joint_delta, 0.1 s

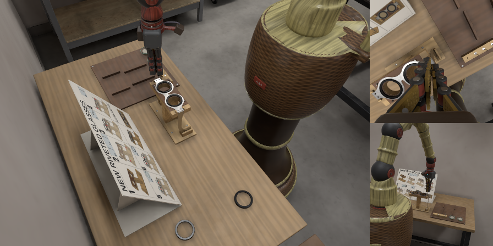R joints 21 19 33 96 0 32 13, 533 -192 190, 1 -1 -100, -55 -83 0, 1. Torso joints 415. Base. Camera 860 465 858, -34 -49 -80, -83 56 1

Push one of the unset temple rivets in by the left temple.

R500502501500500497500499 B500500500
